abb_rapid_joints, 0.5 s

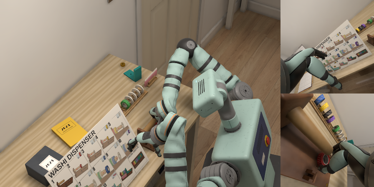R joints 144 47 -102 121 135 -118 160, 472 -93 33, -21 -22 -95, 87 -49 -8, 26, tips 13 15 105, 11 71 105, 5 37 61. L joints 166 102 -77 114 164 -140 104, 404 300 316, 0 0 -100, -100 0 0, 81, tips 13 10 103, 18 -89 104, 3 -90 105. Torso joints 61. Base. Camera 92 1209 1533, 24 -67 -70, -95 -33 -1
T_ROB_R: MoveAbsJ [144.0,46.8,-101.5,121.1,135.1,-118.0,160.3], vmax, fine, tool0;
T_ROB_R: g_MoveTo 26.0;
T_ROB_R: Set_thumb [12.9,15.1,104.6];
T_ROB_R: Set_index [11.2,70.9,104.9];
T_ROB_R: Set_middle [5.0,36.5,60.9];
T_ROB_L: MoveAbsJ [165.6,102.4,-76.8,114.3,164.4,-140.3,104.0], vmax, fine, tool0;
T_ROB_L: g_MoveTo 80.6;
T_ROB_L: Set_thumb [12.7,10.4,103.3];
T_ROB_L: Set_index [17.8,-89.1,104.3];
T_ROB_L: Set_middle [3.4,-89.6,105.2];
Set_torso [60.6];
Set_base [0.0,0.0,0.0];

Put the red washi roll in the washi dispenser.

T_ROB_R: MoveAbsJ [144.6,48.1,-100.2,120.8,137.7,-119.2,159.6], vmax, fine, tool0;
T_ROB_R: g_MoveTo 9.7;
T_ROB_R: Set_thumb [12.9,23.1,102.6];
T_ROB_R: Set_index [13.2,55.9,103.9];
T_ROB_R: Set_middle [5.0,36.6,54.9];
T_ROB_L: MoveAbsJ [165.9,102.3,-76.8,114.2,164.8,-140.8,104.4], vmax, fine, tool0;
Set_base [0.0,0.2,0.0];
